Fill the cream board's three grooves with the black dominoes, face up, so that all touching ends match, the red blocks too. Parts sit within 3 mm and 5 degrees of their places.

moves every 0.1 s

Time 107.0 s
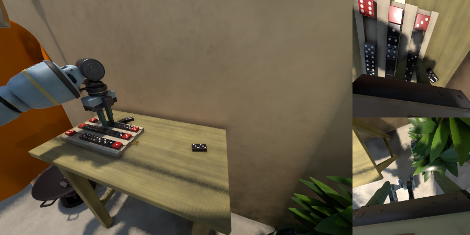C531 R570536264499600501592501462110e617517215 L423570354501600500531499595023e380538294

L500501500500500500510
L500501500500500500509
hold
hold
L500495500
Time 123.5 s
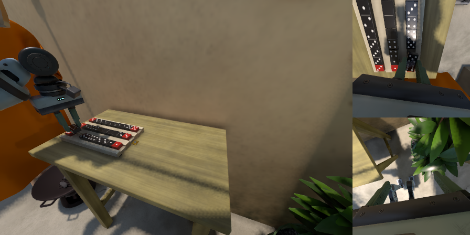C531 R570535264499600501592501462110e617516215 L403563334501600501455501411023e363540277

L500507500500478500500
L500506500500488500500
hold
hold
hold
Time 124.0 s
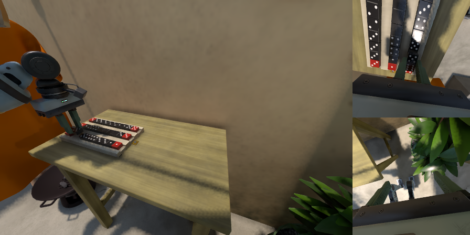C531 R570535264499600501592501462110e617516215 L403565334501600500469501405023e363540276

L501501500500500499504
L501504500
L501507499
L500508499
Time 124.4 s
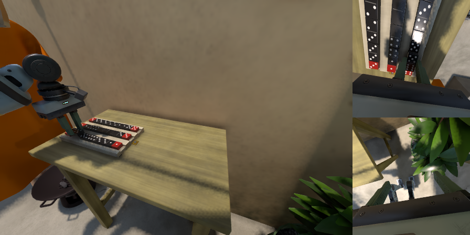C531 R570535264499600501592501462110e617516215 L404567334501600501469501405023e362541276

L500508500
L500507500
L500505500
L500504500
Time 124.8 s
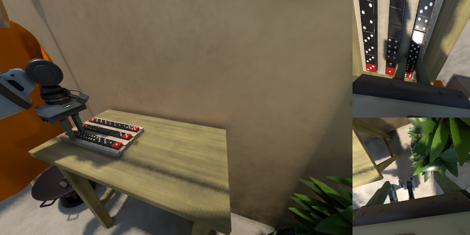C531 R570535264499600501592501462110e617516215 L404570334501600501469501405023e362541275

hold
hold
L500500500500500500510
L500500500500500500509
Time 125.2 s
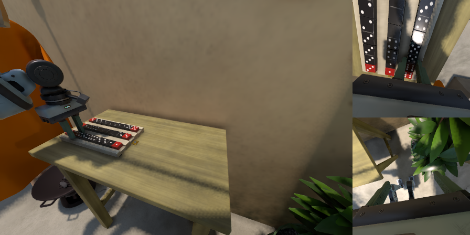C531 R570535264499600501592501462110e617516215 L404570334501600501469501405031e362541275

hold
hold
L500498500
L500489500
L501479499500500500512
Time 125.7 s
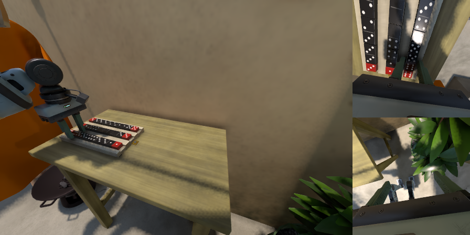C531 R570535264499600501592501462110e617516215 L404569334501600500469501405032e362541275

L506477492
L512482484
L519491475
L524497469
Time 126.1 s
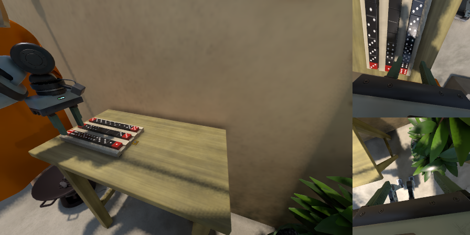C531 R570535264499600501592501462110e617516215 L409561328501600501469501405044e362540276

Re500501500 L524500469e497497495
L521500472500500500500
L515500479
L510501487
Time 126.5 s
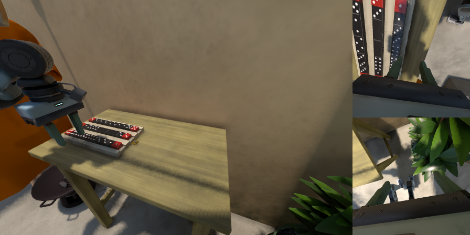C531 R570535264499600500592501462110e617516215 L417561317501600501469501405044e361539274

L505501494
hold
hold
hold
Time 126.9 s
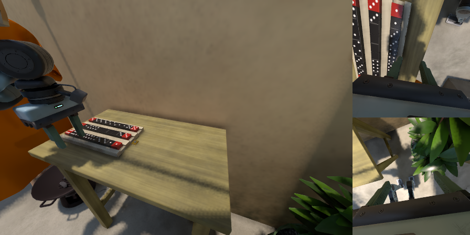C531 R570535264499600501592501462110e617516215 L419561314501600501469501405044e362539274

hold
hold
hold
hold
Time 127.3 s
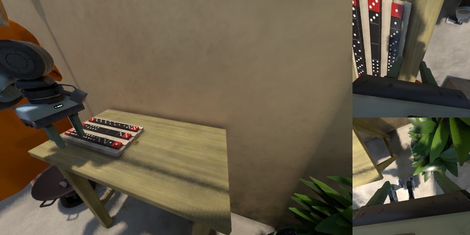C531 R570535264499600501592501462110e617516215 L419561314501600501469501405044e362539274

hold
hold
hold
hold
